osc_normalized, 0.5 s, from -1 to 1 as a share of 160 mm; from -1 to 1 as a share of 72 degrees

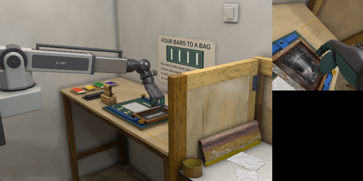R 687 -198 73, 1 19 -98, 14 -97 -18, 39, tips 15 21 122, 24 75 123, 6 75 123, -8 31 76, -18 32 66. Base. Camera -259 -1422 645, 53 79 -29, 82 -57 -4

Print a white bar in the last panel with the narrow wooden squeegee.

[-0.121, 0.846, 0.158, -0.040, -0.032, 0.363, 0.09, 0.000, 0.000, 0.000, 0.000, 0.000, 0.000, 0.000, 0.000, 0.000, 0.000, 0.000, 0.000, 0.000, 0.001, 0.012, 0.000, 0.000, 0.000]
